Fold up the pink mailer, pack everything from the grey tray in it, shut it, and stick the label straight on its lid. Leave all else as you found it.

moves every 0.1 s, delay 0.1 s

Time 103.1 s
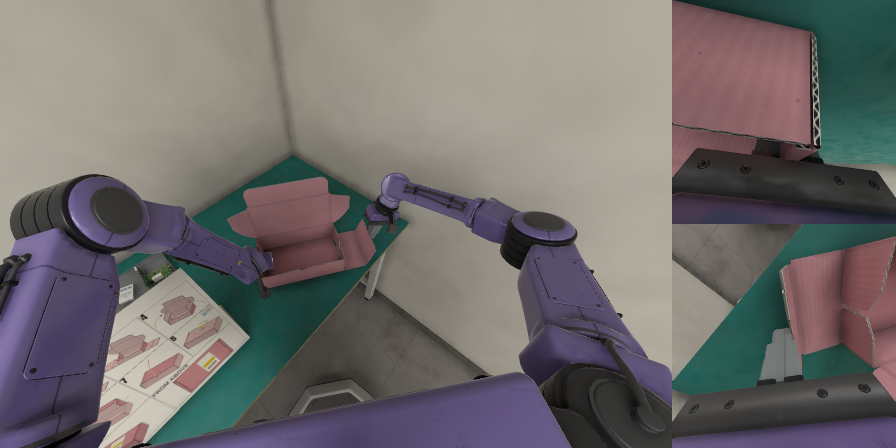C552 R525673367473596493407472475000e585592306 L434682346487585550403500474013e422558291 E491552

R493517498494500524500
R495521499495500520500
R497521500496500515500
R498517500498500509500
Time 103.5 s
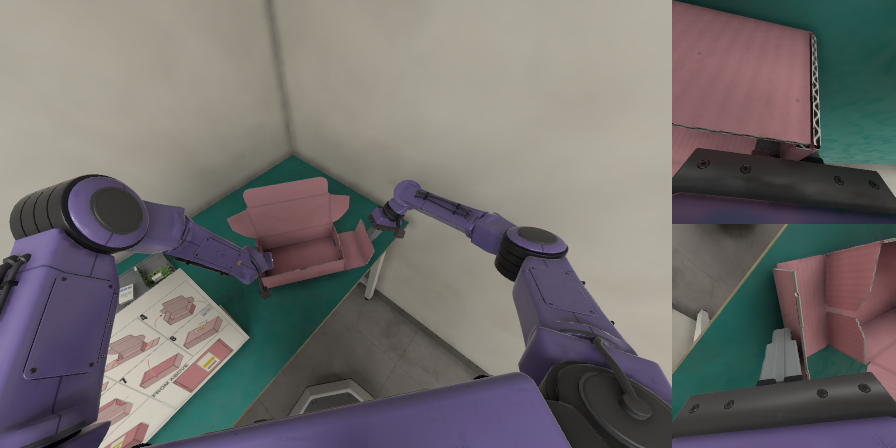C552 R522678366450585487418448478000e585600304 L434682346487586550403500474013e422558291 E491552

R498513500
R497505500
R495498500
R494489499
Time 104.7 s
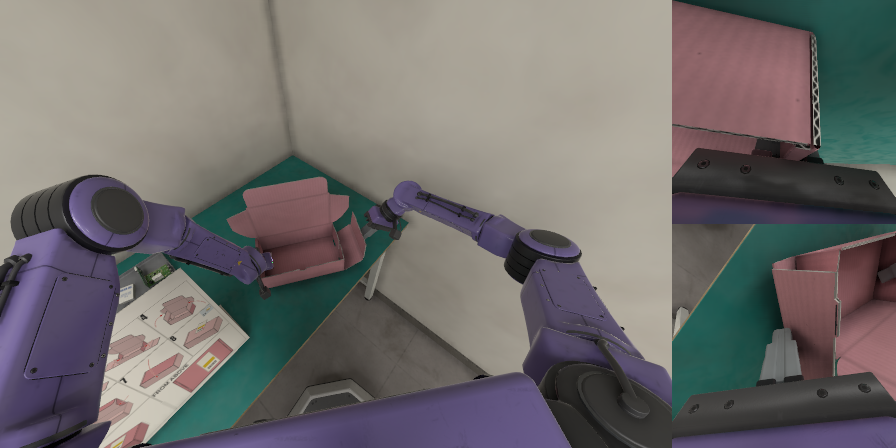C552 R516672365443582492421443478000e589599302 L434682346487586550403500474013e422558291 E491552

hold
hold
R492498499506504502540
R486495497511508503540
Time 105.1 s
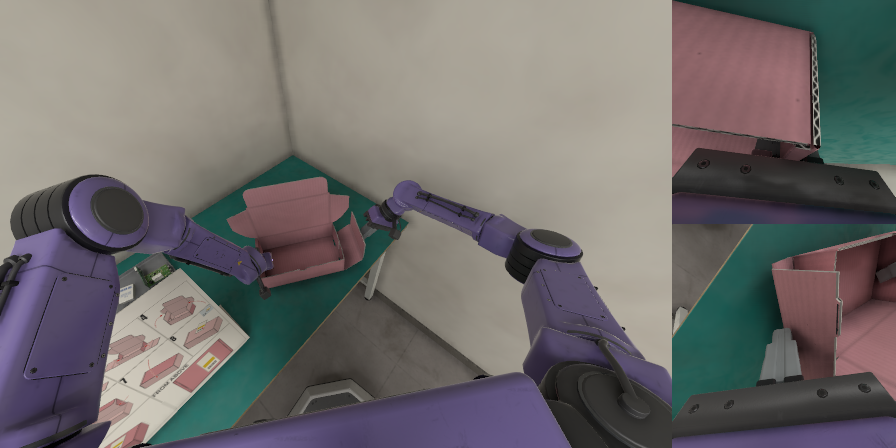C552 R516671365443582492421443478003e589599302 L434682346487586550403500474013e422558291 E491552

R476493495514510504532
R470493494512509503500
R466495493510508502500e503498499
R465498493508506501500e497500502
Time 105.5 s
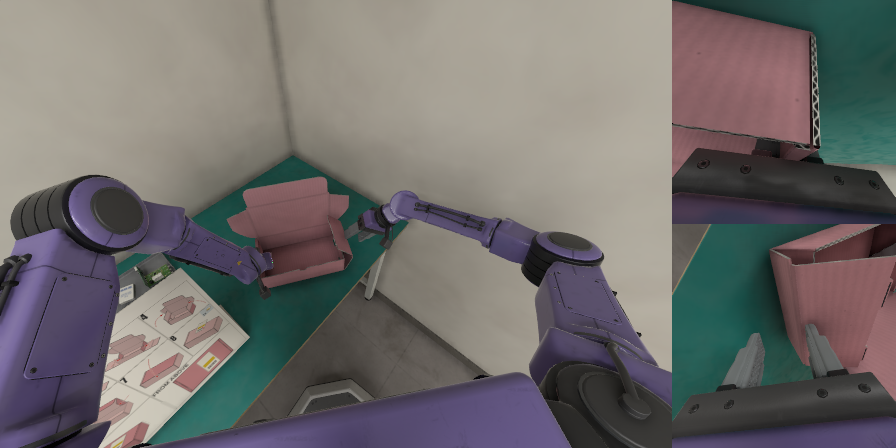C552 R508668363440579510421443479050e595597300 L434682346487585550403500474013e422559291 E491552

R466499493507504500500
R469499494506503498500
R471501494506502493500
R477505496508503487500
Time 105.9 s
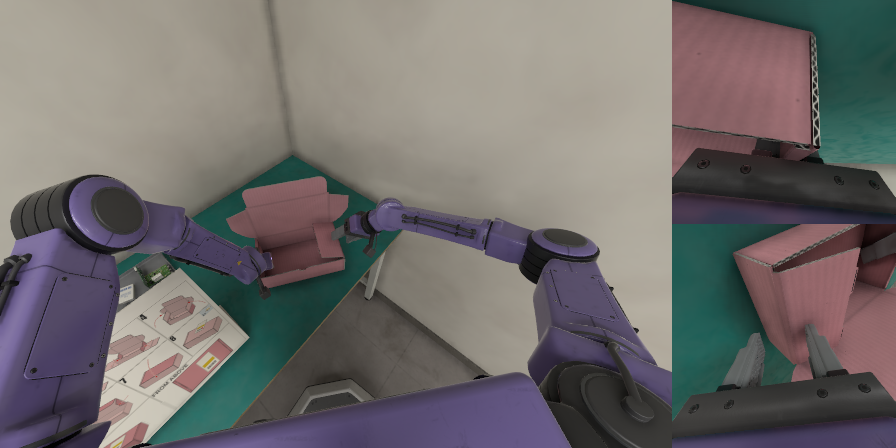C552 R498667361441578521420444478050e593596301 L433682346486585550404500474013e422558291 E491552

R484508498512503480500e477491515
R492511500515503476500e475494514
R497514502517503474500e472499513
R499516502517503474500e470503512
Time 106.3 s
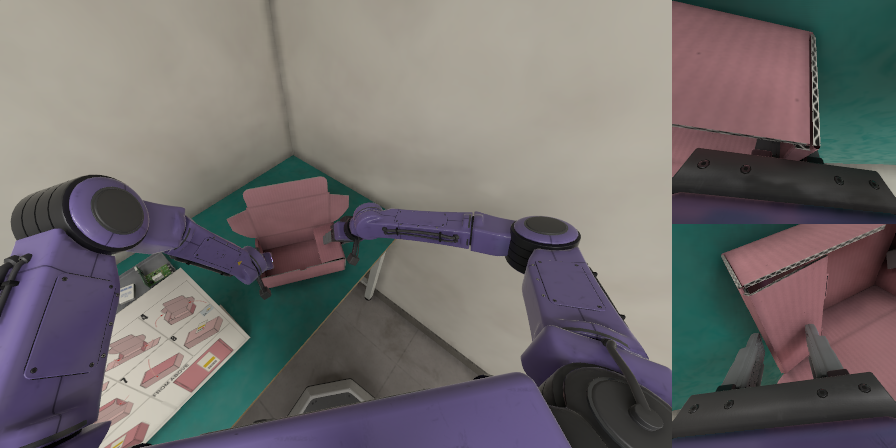C552 R493669360459585533409466475050e587594305 L434683346487585550404500474013e422559291 E491552

R500518503516502477500
R502520503513502481500
R508521505509501483500
R512520506506501485500
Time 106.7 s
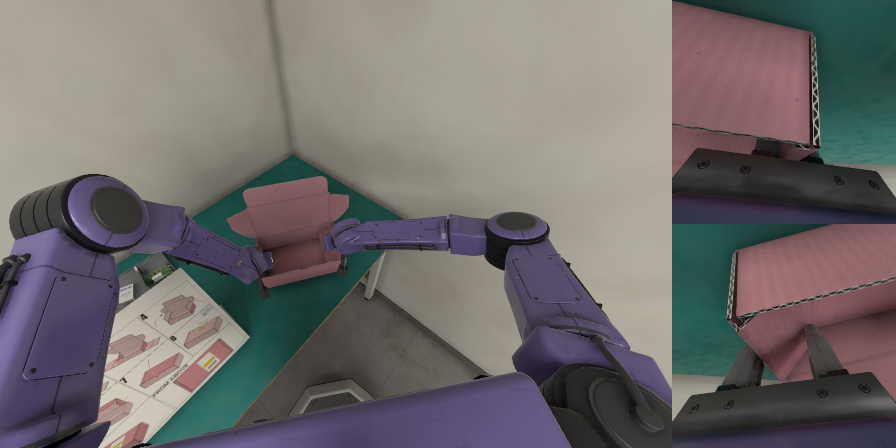C552 R494675360482585549404495474050e578595309 L434682346487586550404500474013e423558291 E491552

R511514506504500489500
hold
hold
hold
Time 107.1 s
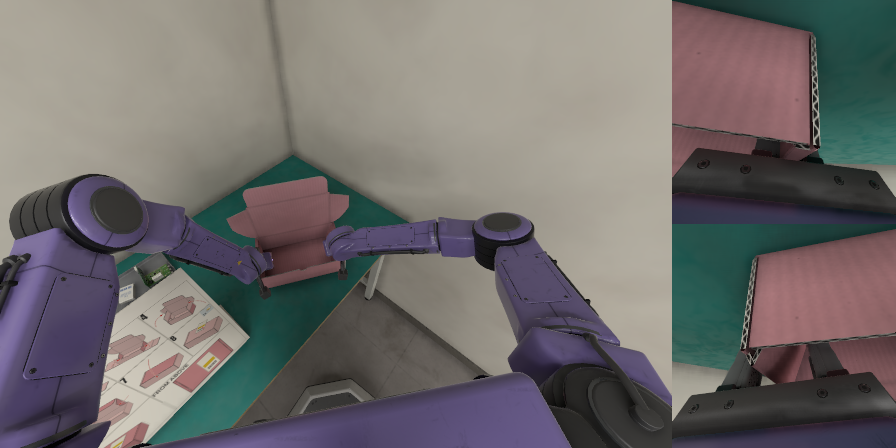C552 R497679361492584553404507474051e573596310 L434682346487586550404500474013e423558291 E491552

hold
hold
R503502502500500497462
R506503503501500495500
R506504503501500495500
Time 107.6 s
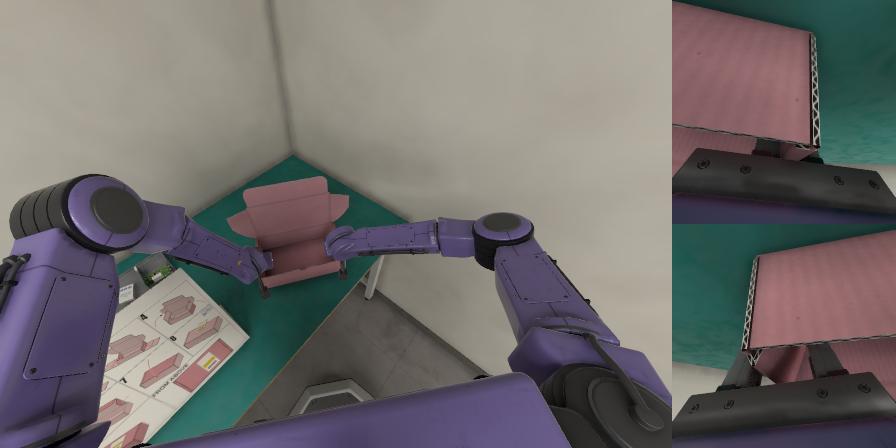C552 R497679362492584553404507474051e573596310 L434682346487586550404500474013e422558291 E491552

R505504503
R502506502
R501506502
R500507502501501497495
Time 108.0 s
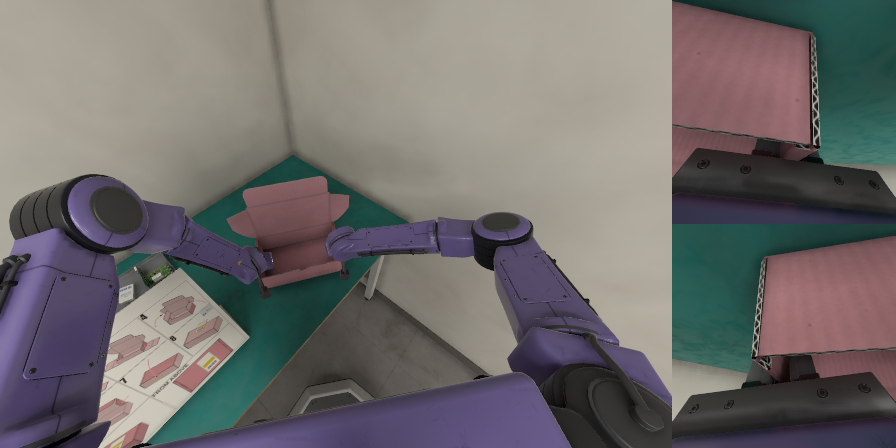C552 R498680362494584553404510473017e573596310 L434682346487586550403500474013e422558291 E491552

R500509502501501496500
hold
hold
hold
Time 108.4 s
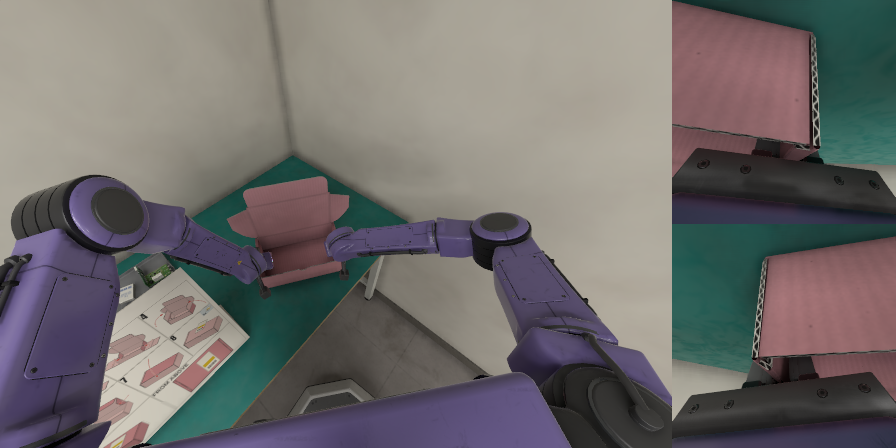C552 R498680362494584554404510473016e572596310 L434682346487586550403500474013e422559292 E491552

hold
R500509501
hold
hold
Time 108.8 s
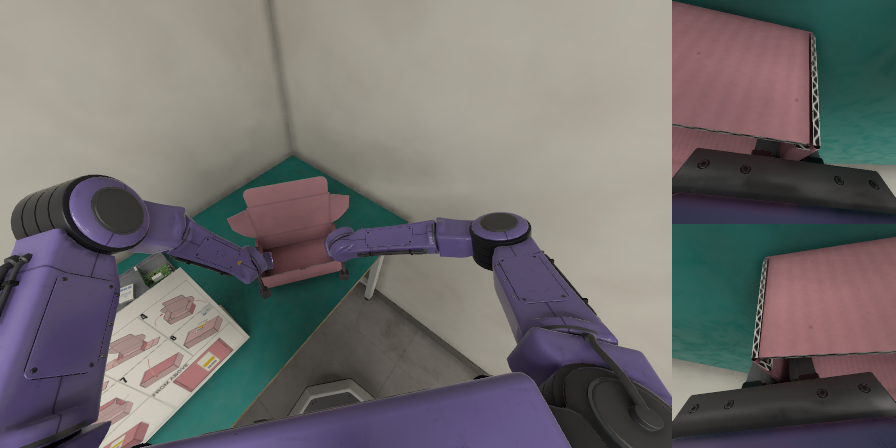C552 R498680362494584554404511473016e572596310 L434682346487586550403500474013e422559292 E491552

R501509502502501493513
R503508502503501489500
R503505504504501487500e482504502
R503504503504500488500e484505501
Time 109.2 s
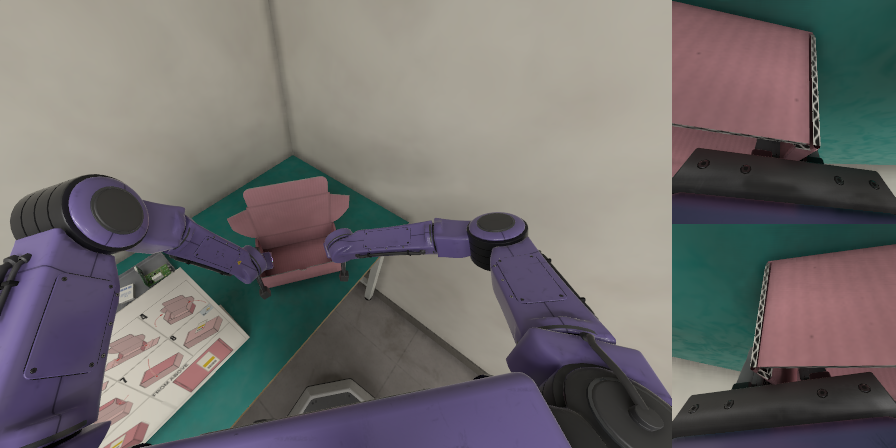C552 R499681362498584554405515474029e570597310 L434682346487586550403500474013e422558291 E491552

R501505504504500491500e487506500
R499507504505500495500
R498507505506500498500
R498508506507499499500
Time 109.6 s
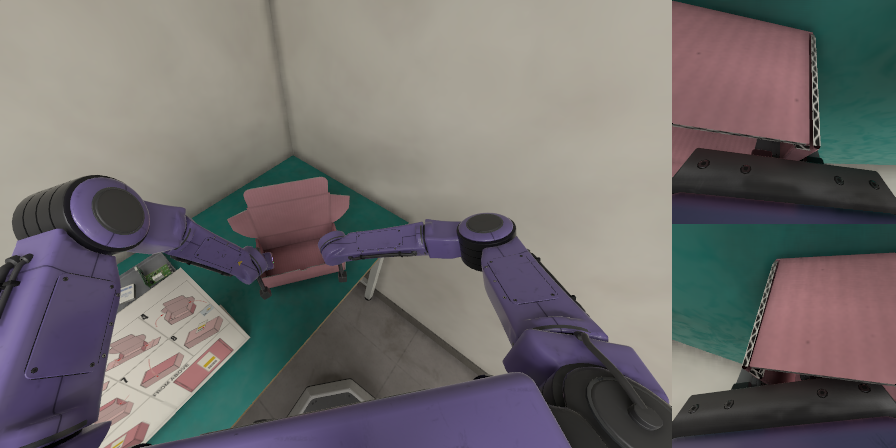C552 R499681363507582557407526474030e567598311 L434683346487586550403500474013e422559292 E491552

R498509506
R499511506505500500500
R499512505
R499512505
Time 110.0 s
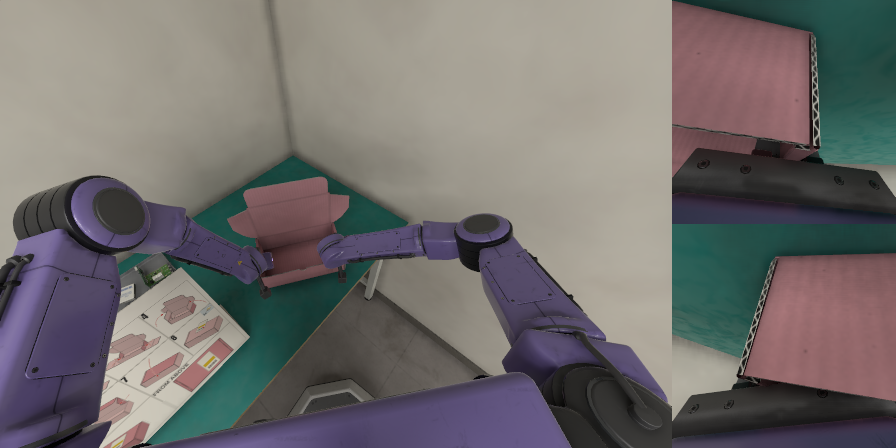C552 R499681364507579561408528474030e566598311 L434683346487585550403500474013e422559292 E491552

R499512505503500500500
hold
hold
hold
R499505502498501504500 L500505500501500501513
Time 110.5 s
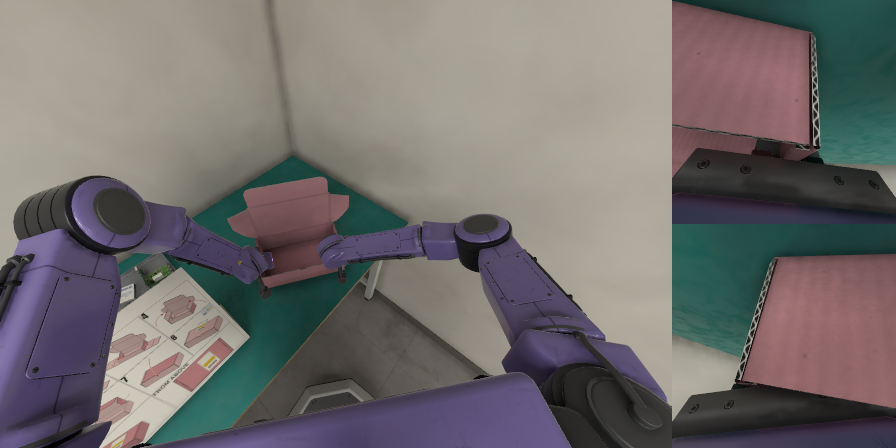C552 R499682364507578562408528474030e566598311 L434683347487585550403500474013e422559292 E491552

R500499499494502508500
R498496498492502513500
R497491498493501516500
R496475498495501515500e526489497 L501500499
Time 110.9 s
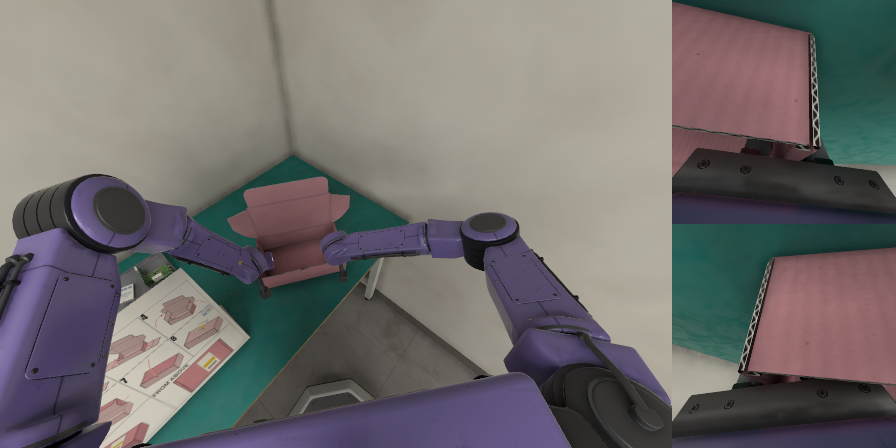C552 R499681362502583556406520474029e569597310 L435682345486586549403500474026e423558291 E491552

R496458499497500512500e526482498 L502493498
R497444501498499508500e523476499 L502475498
R501442500497496505500e523473498 L501457500
R509449499496487499500e526474495 L500442500
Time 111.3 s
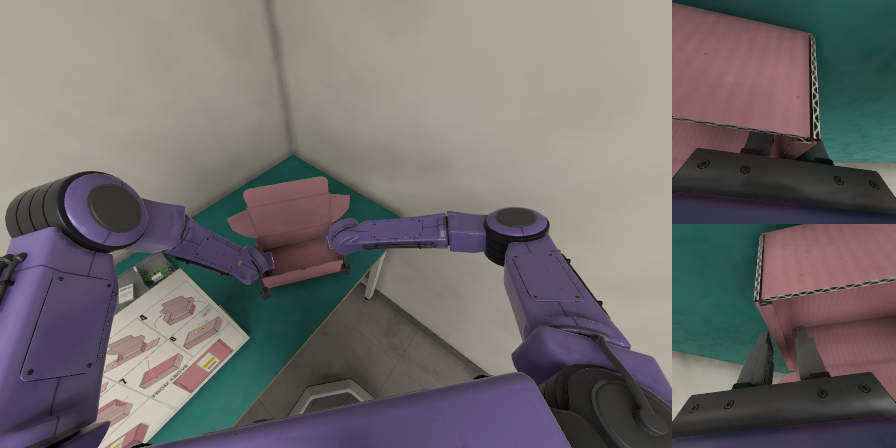C552 R498670361489585552404504474029e578591309 L435680344486586550403500474026e423556290 E491552

R518459498494476494500 L496440499501499503500
R526469499493467490500 L480444496501495512500
R529474500492464488500 L460449493501490523500e549461479
R531477500492463487500 L444455490499485529500e544474483
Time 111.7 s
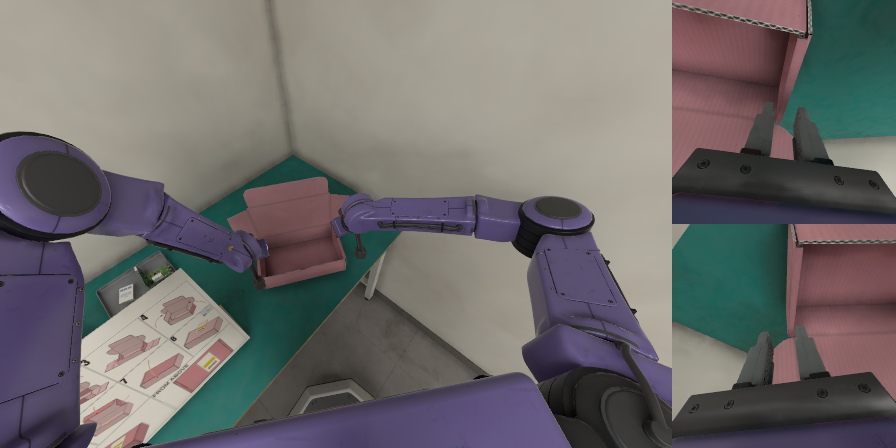C552 R503654361483588544412506453029e587583307 L434661344483584551404497473026e428539284 E491552

R531478499492463487500 L436460488497480529500e521485489
R531477499492463487500 L432467486493476522500e496493495
R530478499492462487500 L430476485490472514500e479498499
R530477500492462486500 L430486485487470501500e462502500
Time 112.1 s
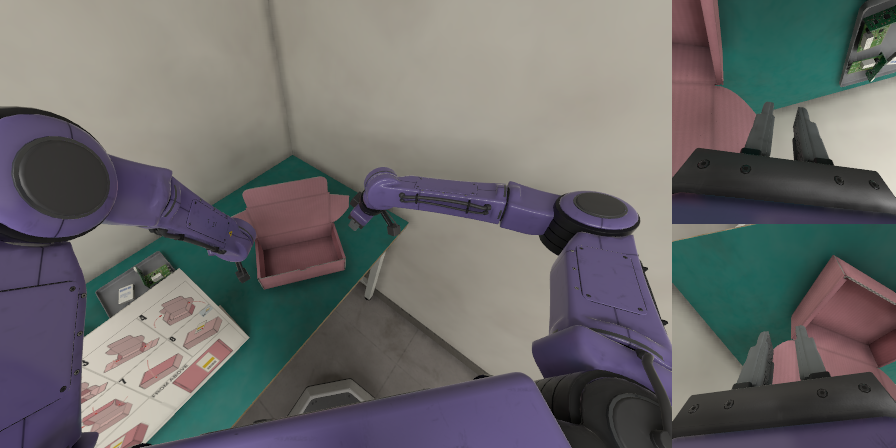C552 R513646361481594528441511420029e593577304 L414647341448574542417468455026e436531279 E491552

R531478500492462487500 L432497486486469491500e442508499
R533477500492463487500 L435507487487472481500e423515494
R533477499492463487500 L438515489488476475500e413525489
R533476499492463486500 L439521490491482472500e413533482
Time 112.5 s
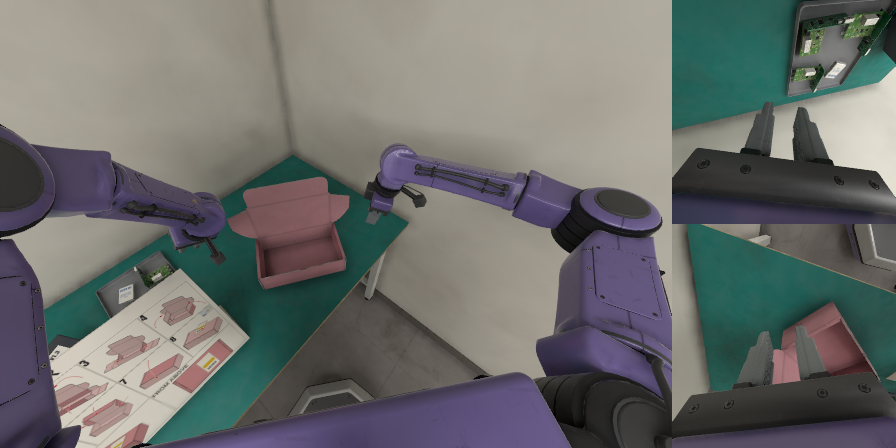C552 R524639361486598512482510402029e596574302 L391644336443581511434463435026e419533278 E491552

R532478499493464487500 L441524492493487471500
R523484500495474490500 L442526493496493473500
L443526494498497476500
L442527495501502479500
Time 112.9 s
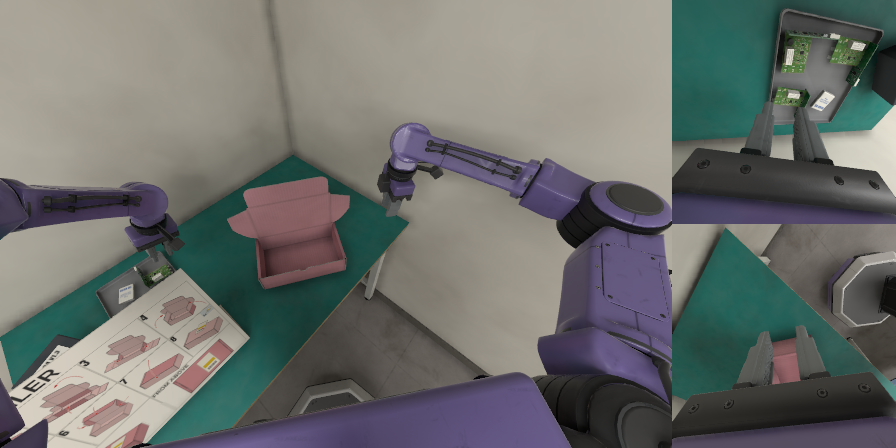C552 R535631361498600501523502403029e596571302 L372651333472596494436477426026e393545272 E491552

L442528495503505482500
R501500500499500500500 L443531495504508486500
L449532495505509490500
L465525496504507494500
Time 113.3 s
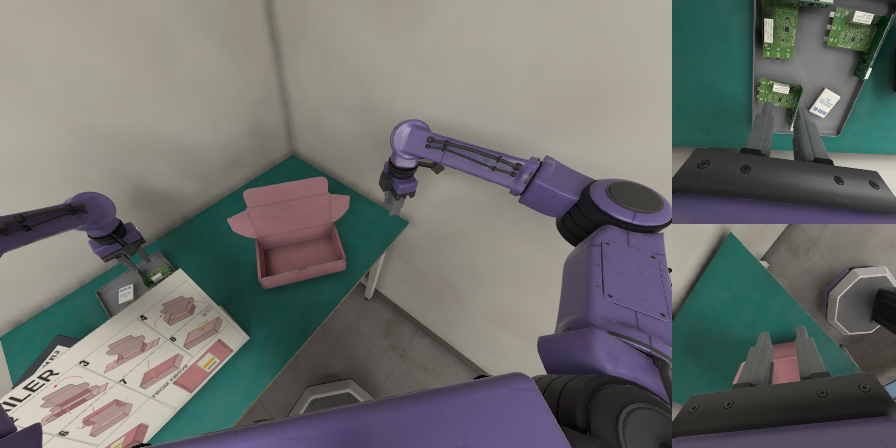C552 R535631361500600500526500404029e596571302 L352661331495600496430494428026e379562266 E491552

hold
L496503501
hold
hold
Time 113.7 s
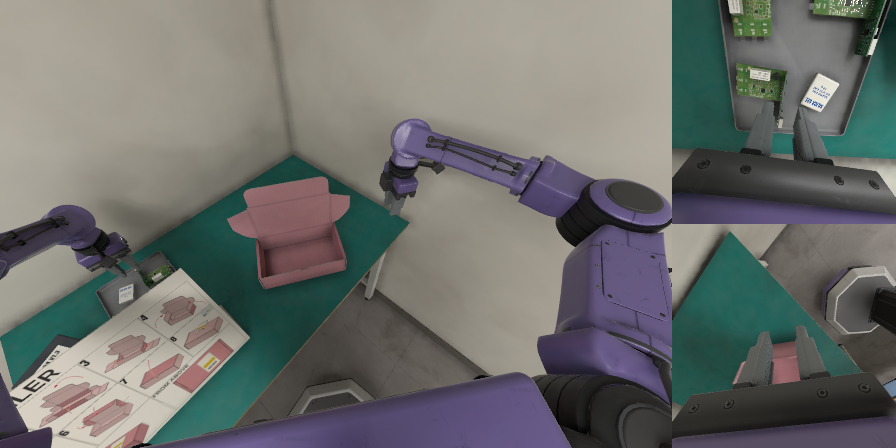C552 R536631361500600500526500404029e596570302 L343667330501600500426500433026e378572265 E491552

hold
R499500500
L501501501
L501500501
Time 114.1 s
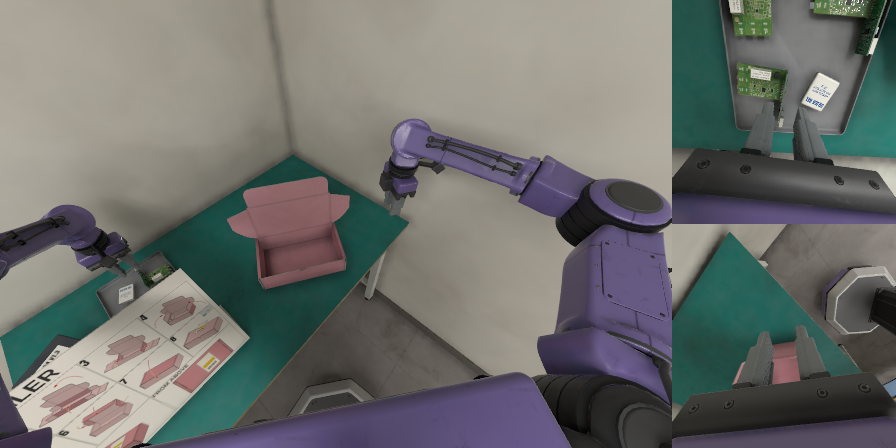C552 R536631361500600500526500404029e596571302 L343667330500600500426500433026e378572266 E491552

hold
hold
hold
L500516501500499500497
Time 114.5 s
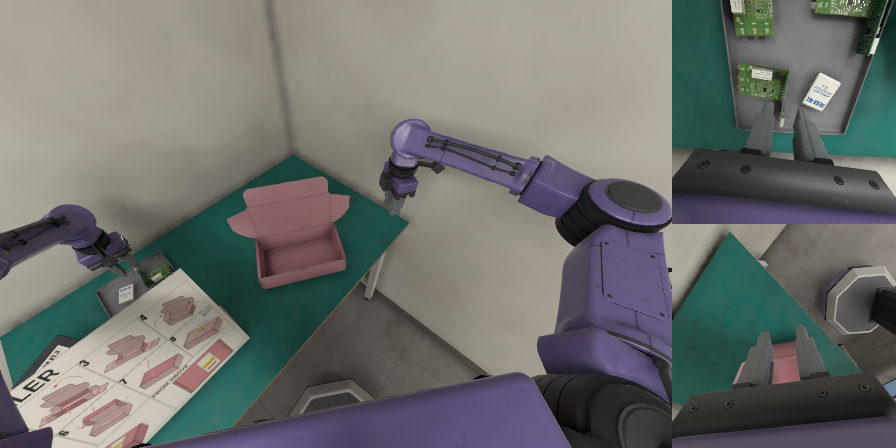C552 R535631361500600500526500404029e595571302 L343667331500600500426500433026e378572266 E491552

L500531502
L501541502
L500537502
L500524501
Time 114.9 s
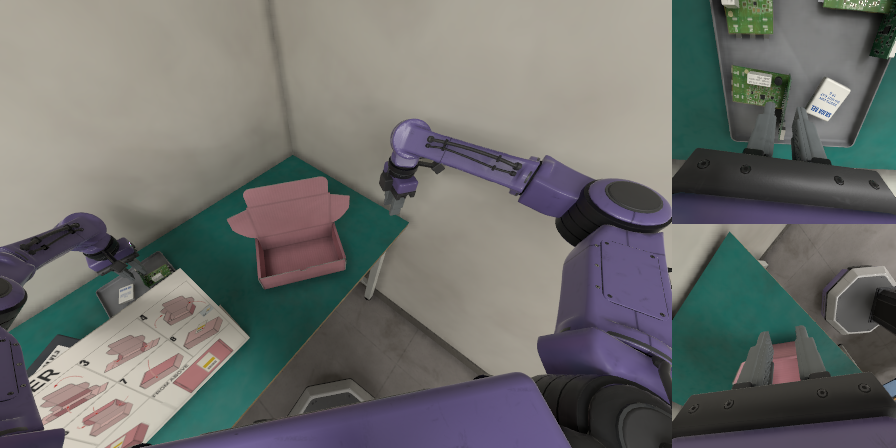C552 R535631361500600500526500404029e595571302 L343676331501600499427500432023e380578268 E491552

hold
hold
hold
hold
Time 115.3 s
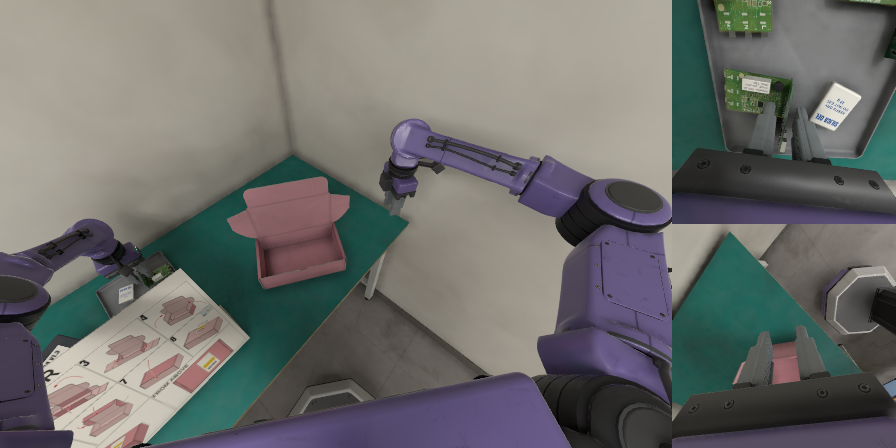C552 R535631361500600500526500404029e595571303 L343681331500600500427500432023e382584270 E491552

hold
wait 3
L500499500
hold
hold
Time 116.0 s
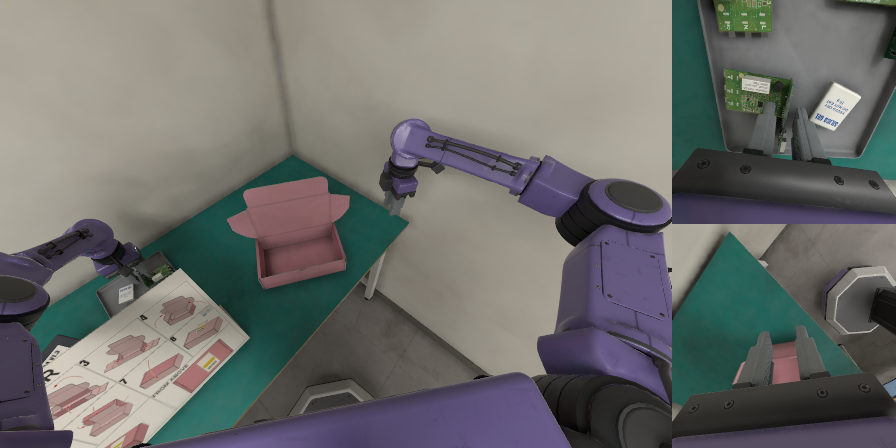C552 R535631361500600500526500404029e595571302 L343681331500600500427500432023e381584270 E491552

L500500500500500500477
hold
hold
hold
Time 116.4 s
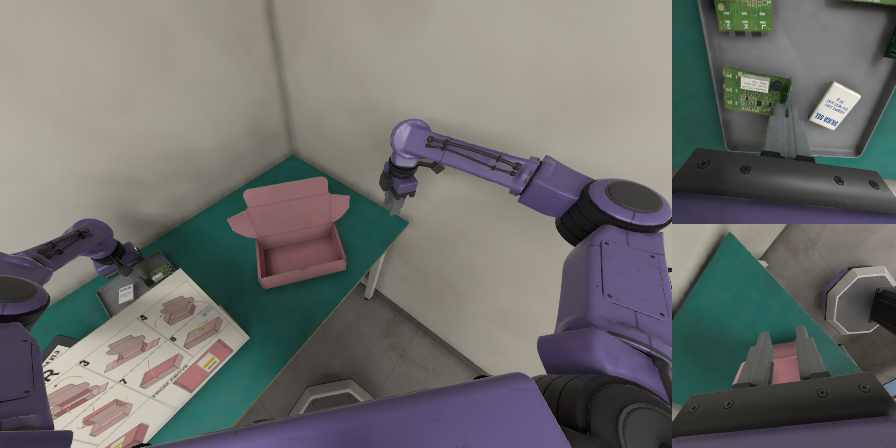C552 R535631361500600500526500404029e595571302 L343681331500600500427500432002e382584270 E491552

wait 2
L500483499
L503466500e488469489
L518453504500503500500e488454486
L537453508500506500500e492453487
L552456510500508500500
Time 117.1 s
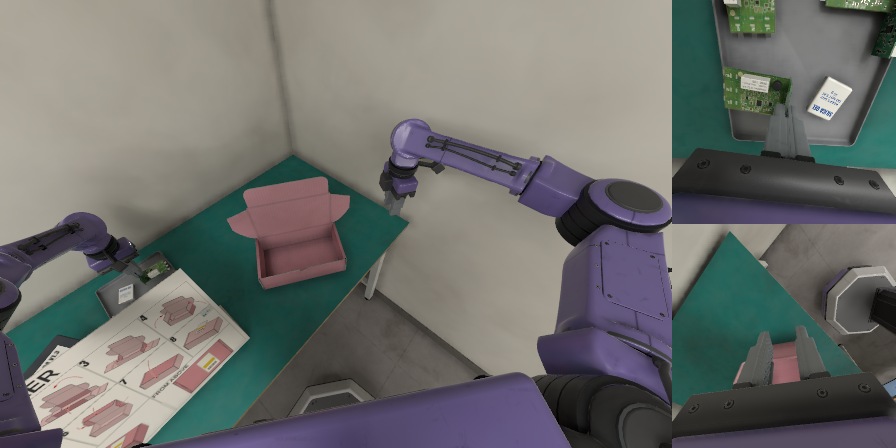C552 R536631361500600500526500404029e596570302 L344672331500600500426500432002e379575267 E491552

L558458511500508500500
L560459509499508499500
L561459508499508499500
L561459505499508499500
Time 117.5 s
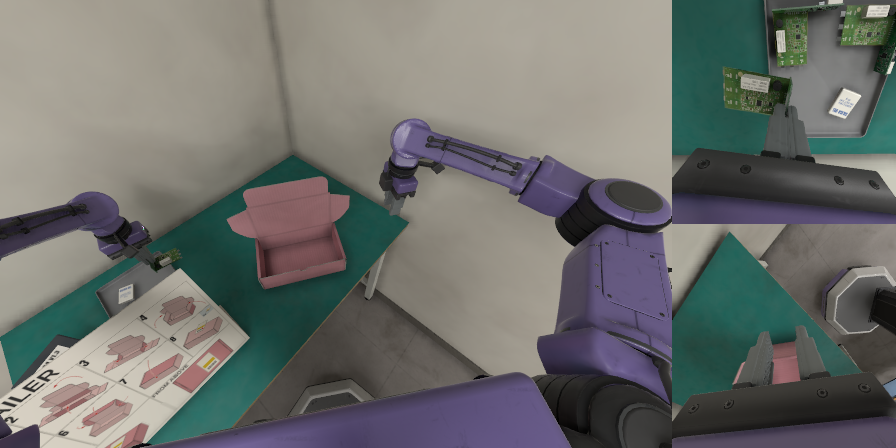C552 R535631361500600500526500404029e595570302 L362658335500600501420500439002e379560265 E491552

L561460503500509500500e511467496
L562462500500509500500e512469496
L564464499499510500500e513472497
L566469497499511499500
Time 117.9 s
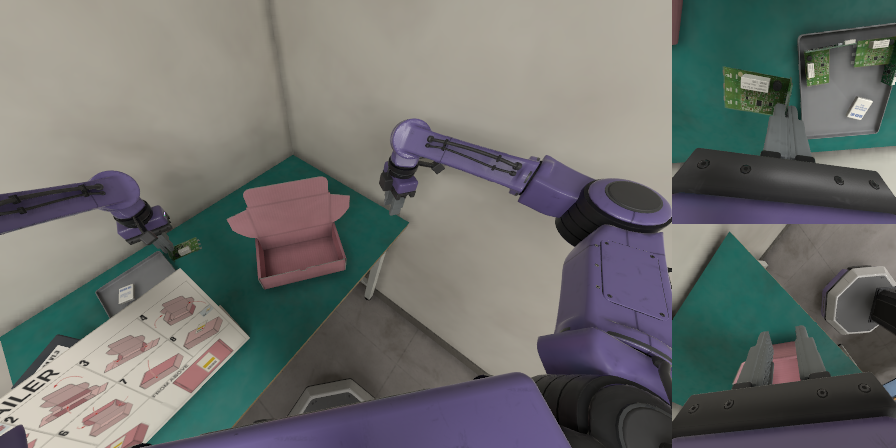C552 R535631361500600500526500404029e595570302 L382645337500600501415500448002e383548263 E491552

L568476496499512499500
L569489496500512500500
L570501497500511500500e525489516
L569515500500510500500e528499524
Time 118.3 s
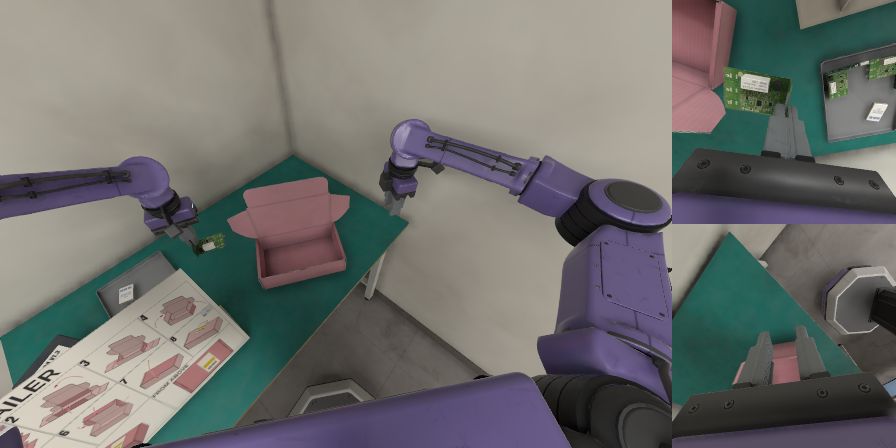C552 R535631361500600500526500404029e595571302 L405636336500600500409500459002e389540264 E491552

L566526503500508499500e529508530
L561535508500506499500e533515534
L558541512500505499500e535521536
L555544515500504499500e537528536
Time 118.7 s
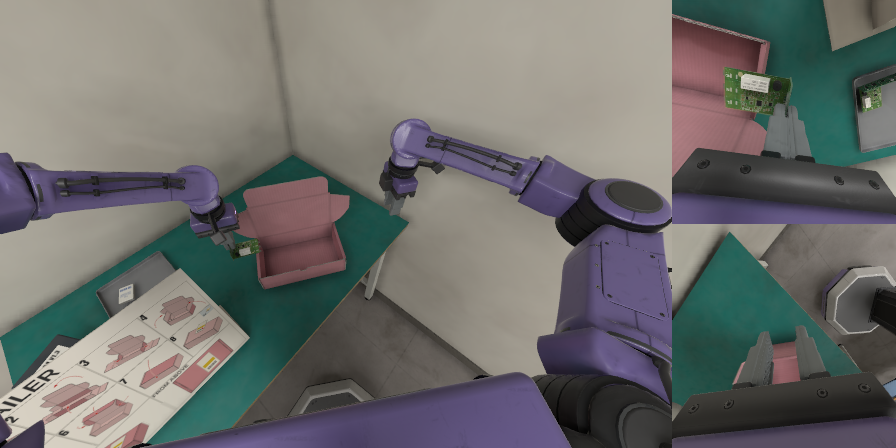C552 R535631361500600500526500404029e595571302 L427643336499600500405499469002e399540274 E491552

L551543516501504499500e536531533
L536531512
hold
hold
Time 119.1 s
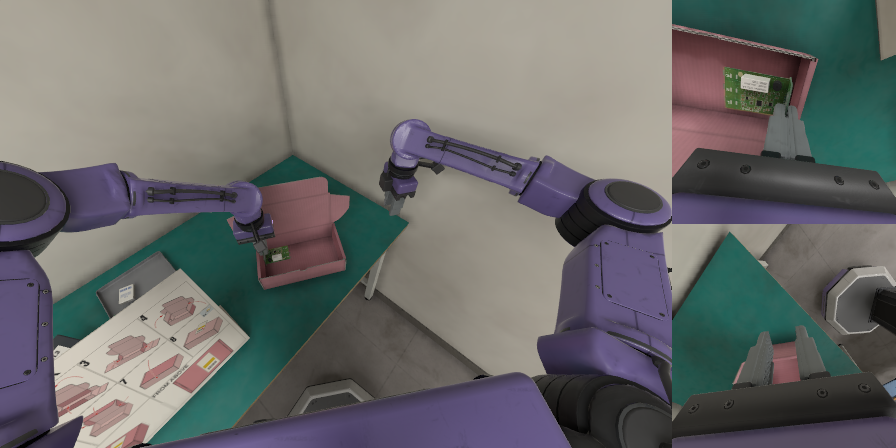C552 R535631361500600500526500404029e595571302 L444657341500600499404500473002e411550285 E491552

L499500500
hold
hold
hold
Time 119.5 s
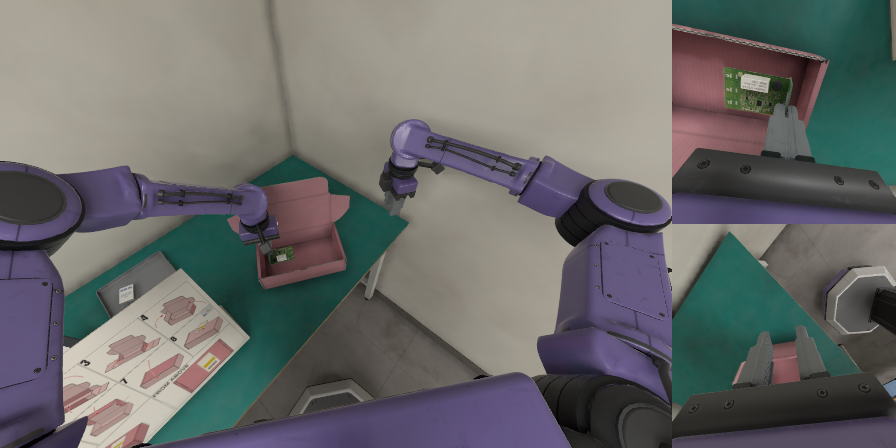C552 R536631361500600500526500404029e596571303 L446658342500600500404501473002e412551286 E491552

L499517500
L498535500
L498551499
L500553500e508536512
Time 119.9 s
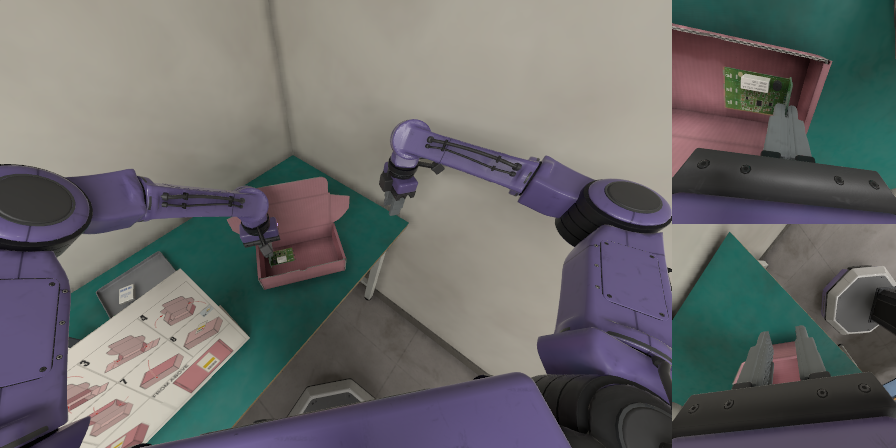C552 R535631361500600500526500404029e595571303 L445663342500600500404500473002e412554287 E491552

L500545500e507533510
L500533500e505526507
L500518500e502514503
hold
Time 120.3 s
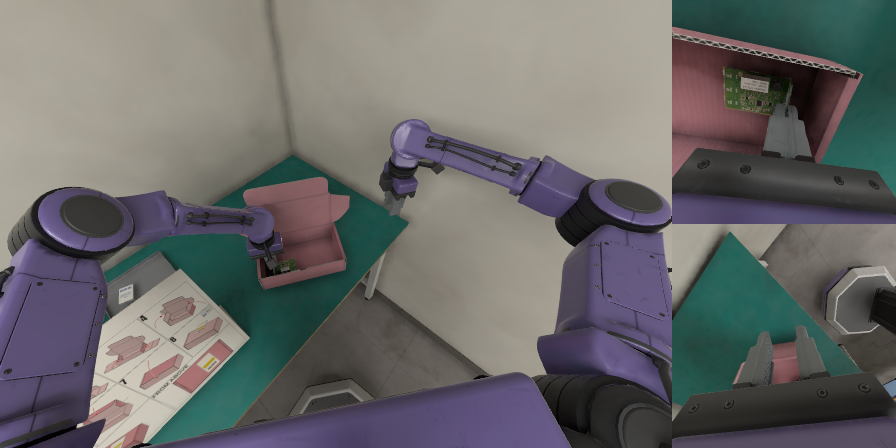C552 R535631361500600500526500404029e595571302 L445679341500600500404500473002e415565290 E491552

hold
L500500500
hold
L500500500500500500518
hold
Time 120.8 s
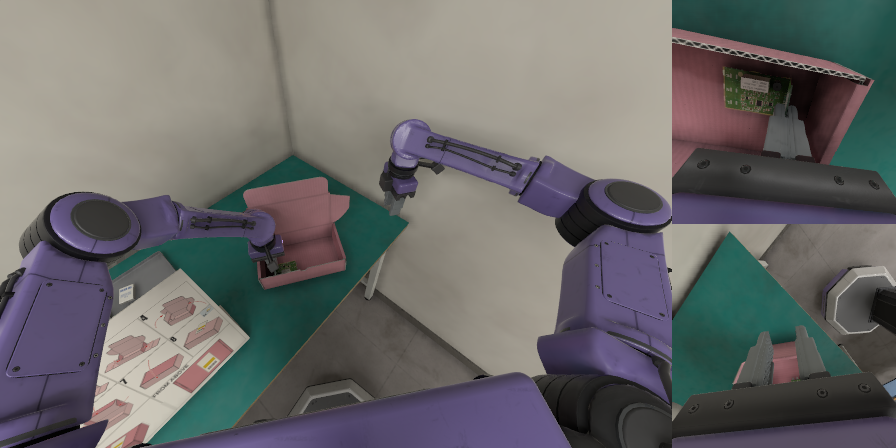C552 R535631361500600500526500404029e595571302 L445681342500600500404500473002e415566291 E491552

hold
hold
L500496500
L500480500
L499460500
